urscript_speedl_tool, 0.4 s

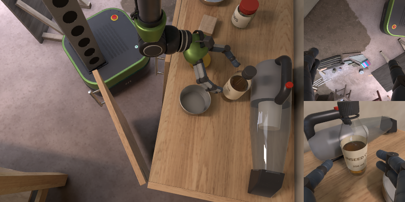R 196 576 262, 74 37 -57, -62 2 -79, 82, tips 0 -50 146, 12 49 147, -12 49 147. L 47 515 1298, 0 100 0, -83 0 -56, 126, tips 0 75 145, 12 -74 147, -12 -74 147. Camera 1460, -2 95 31, 100 2 0

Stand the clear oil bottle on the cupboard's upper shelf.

speedl(in_tool([0.001, 0.000, 0.060, 0.01, 0.00, -0.01]), a=5) # right
rq_move(89) # right
set_thumb([0.000, 0.000, 0.000]) # right
set_index([0.000, 0.000, 0.000]) # right
set_middle([0.000, 0.000, 0.000]) # right
speedl(in_tool([0.000, 0.000, 0.000, 0.00, 0.00, 0.00]), a=5) # left
rq_move(0) # left
set_thumb([0.000, 0.000, 0.000]) # left
set_index([0.000, 0.000, 0.000]) # left
set_middle([0.000, 0.000, 0.000]) # left
